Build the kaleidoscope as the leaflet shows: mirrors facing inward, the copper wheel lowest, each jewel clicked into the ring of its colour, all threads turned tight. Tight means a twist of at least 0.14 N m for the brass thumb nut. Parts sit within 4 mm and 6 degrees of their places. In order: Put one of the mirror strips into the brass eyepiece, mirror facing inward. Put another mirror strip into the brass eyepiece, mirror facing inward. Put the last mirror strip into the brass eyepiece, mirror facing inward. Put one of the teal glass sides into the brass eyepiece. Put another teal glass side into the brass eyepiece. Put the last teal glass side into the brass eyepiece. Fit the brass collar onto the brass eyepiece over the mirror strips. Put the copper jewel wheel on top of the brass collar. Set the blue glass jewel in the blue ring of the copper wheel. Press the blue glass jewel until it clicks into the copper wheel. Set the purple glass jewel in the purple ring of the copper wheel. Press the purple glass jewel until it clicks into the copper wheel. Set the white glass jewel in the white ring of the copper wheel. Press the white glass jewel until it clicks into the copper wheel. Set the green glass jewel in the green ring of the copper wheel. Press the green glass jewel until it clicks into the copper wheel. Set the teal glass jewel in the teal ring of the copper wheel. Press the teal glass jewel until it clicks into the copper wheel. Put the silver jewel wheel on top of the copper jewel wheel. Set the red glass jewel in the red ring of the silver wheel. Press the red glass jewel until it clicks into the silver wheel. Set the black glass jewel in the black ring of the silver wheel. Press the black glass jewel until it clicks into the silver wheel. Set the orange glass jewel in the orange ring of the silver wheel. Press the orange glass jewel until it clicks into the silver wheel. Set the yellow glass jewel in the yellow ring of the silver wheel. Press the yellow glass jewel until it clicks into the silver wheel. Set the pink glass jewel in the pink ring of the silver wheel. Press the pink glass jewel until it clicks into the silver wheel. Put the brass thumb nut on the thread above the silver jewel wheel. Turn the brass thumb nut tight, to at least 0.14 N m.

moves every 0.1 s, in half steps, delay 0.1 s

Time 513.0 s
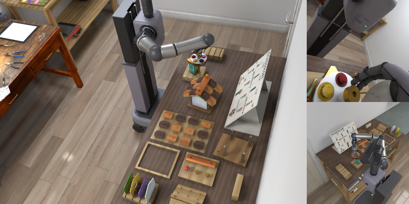C550 R526831614500600500460500591029t513519605i520560605m506561605r492534555e467787576

R500496504500512500500t500506500i500495500m500496500
R498498504500518500500t500499500i500495500m500496500
R498498504500538500500i500499500m500496500
R498498504500562500500m500498500
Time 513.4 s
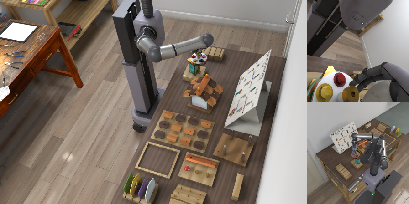C550 R526831614500600500470500595023t512520605i520555606m505556605r492534555e464788575

R499498502500592500500t501508498i499498499
R499500502500614500500t501513497i499494498m500496498r500500497
R499500502500628500500e401514481
R498498504501632498500t502512497i499493498m500494497
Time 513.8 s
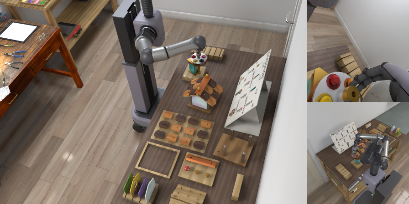C550 R525831614500600499530501595021t511523604i520555605m505556605r492534553e450788572

R500498504501632498500t503513497i499492498r500500498
R501498503501630498500m500493498r500500498
R501498503503630499500r500500498e455482509
R500498504501630498500t504513497i498492498r500500498
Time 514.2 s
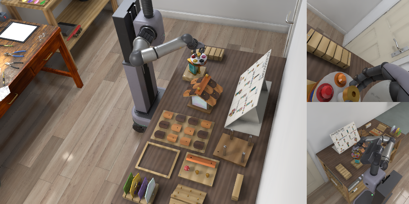C550 R525831614500600499588501548020t511523604i521555605m506556605r492534551e438788572

R500498504501632498500r500500498e509462515
R501498503501634498500e539450521
R501498503501636498500m499493497r500501498
R502498501499638497500e580410557
